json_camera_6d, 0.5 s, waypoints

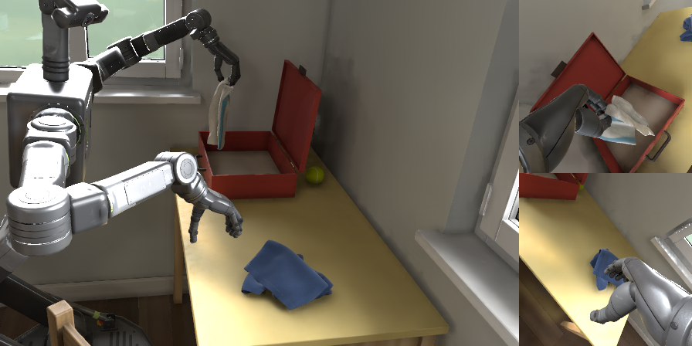R -112 142 1214, -9 90 43, 85 -16 51, 81, tips 15 -1 124, 21 94 126, 4 95 125, -12 95 122, -27 94 107. L -116 -302 1735, -8 90 42, -98 -14 12, 1, tips 14 -41 122, 21 -58 125, 4 -58 124, -13 -53 122, -27 -55 110. Base. Camera 818, 8 -90 -43
{"right": {"position": [-0.112, 0.142, 1.214], "rotation": [-0.528, -0.406, 0.746, 0.845, -0.163, 0.509], "gripper": 0.081, "thumb": [0.015, -0.001, 0.124], "index": [0.021, 0.094, 0.126], "middle": [0.004, 0.095, 0.125], "ring": [-0.012, 0.095, 0.122], "little": [-0.027, 0.094, 0.107]}, "left": {"position": [-0.116, -0.302, 1.735], "rotation": [-0.167, 0.405, -0.899, -0.983, -0.144, 0.117], "gripper": 0.001, "thumb": [0.014, -0.041, 0.122], "index": [0.021, -0.058, 0.125], "middle": [0.004, -0.058, 0.124], "ring": [-0.013, -0.053, 0.122], "little": [-0.027, -0.055, 0.110]}, "base": [0.000, 0.000, 0.000]}

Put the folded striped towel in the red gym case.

{"right": {"position": [-0.112, 0.143, 1.214], "rotation": [-0.528, -0.407, 0.746, 0.845, -0.163, 0.509], "gripper": 0.081, "thumb": [0.015, -0.001, 0.124], "index": [0.021, 0.094, 0.125], "middle": [0.004, 0.095, 0.125], "ring": [-0.012, 0.095, 0.122], "little": [-0.028, 0.096, 0.107]}, "left": {"position": [-0.141, -0.326, 1.826], "rotation": [0.122, 0.435, -0.892, -0.990, -0.017, -0.143], "gripper": 0.000, "thumb": [0.017, -0.052, 0.118], "index": [0.021, -0.050, 0.122], "middle": [0.004, -0.055, 0.123], "ring": [-0.013, -0.053, 0.122], "little": [-0.027, -0.055, 0.110]}, "base": [0.000, 0.000, 0.000]}
